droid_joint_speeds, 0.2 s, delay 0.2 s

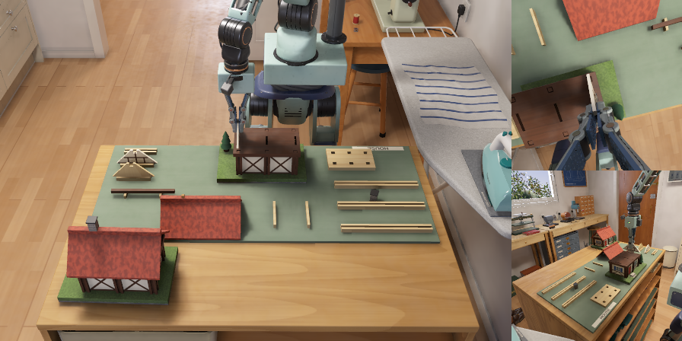R joints 18 17 -8 117 4 45 -29, 407 -174 167, 1 0 -100, 1 -100 0, 4. Torso joints 436. Base. Camera 1638 -92 1069, -75 -2 -66, -2 100 0

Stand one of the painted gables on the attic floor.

[0.00, 0.05, 0.01, 0.03, 0.01, -0.08, -0.01, 1.00, 0.000, 0.000, 0.000, 0.00]
